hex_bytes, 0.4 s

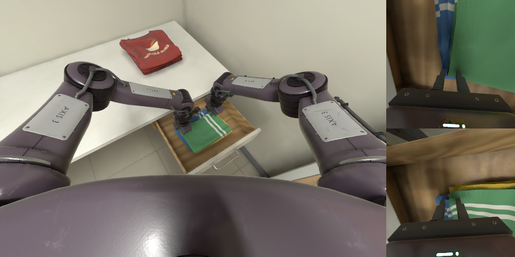R 101 711 487, -11 98 17, 52 21 -83, 26. L -65 710 374, -11 98 18, 52 21 -83, 26. Base. Head 0 62. Camera 1421, 0 88 47, 100 0 0

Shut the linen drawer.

8037857B08D07F6807C467FE7747B98BE7FB800C3A800800800800800
